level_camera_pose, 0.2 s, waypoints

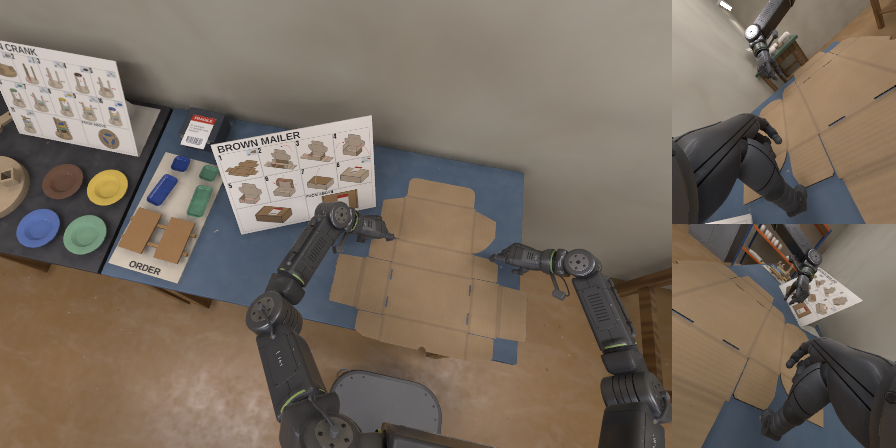R 476 1040 278, -16 98 7, -90 -17 40, 40, tips 13 3 100, 13 73 97, 5 37 63, -8 34 56, -18 33 50. L 124 1041 352, 17 99 0, -99 17 0, 40, tips 13 -3 100, 13 -73 97, 5 -37 63, -9 -34 56, -18 -33 50. Base. Camera 1098, 1 93 36, 100 -1 0
R619760319484598507410483540040t500500500i500500500m500500500r500500500l500500500 L531760338517599500401517500040t500500500i500500500m500500500r500500500l500500500 B500500500

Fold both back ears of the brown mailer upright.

R619766319485599507410483540020t500512491i501489493r500500499 L531766338518598499402518499021t500488491i501511493m500500499 B500499500
